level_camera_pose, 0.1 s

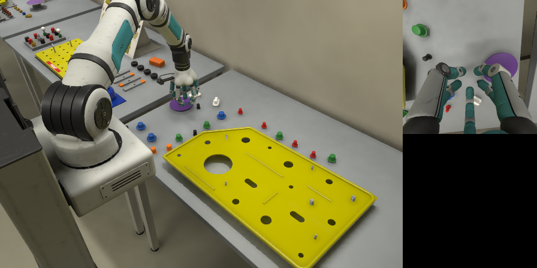R -111 840 1237, 0 100 -1, 46 1 89, 36, tips 0 -26 147, 25 -8 147, 15 21 147, -15 21 147, -25 -8 146. Base. Camera 885, -4 64 77, 100 6 0
R472710559500600499546501589036t500500500i500500500m500500500r500500500l500500500 B500500500

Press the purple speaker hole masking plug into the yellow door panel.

R468711571500600499546500589035t500499500
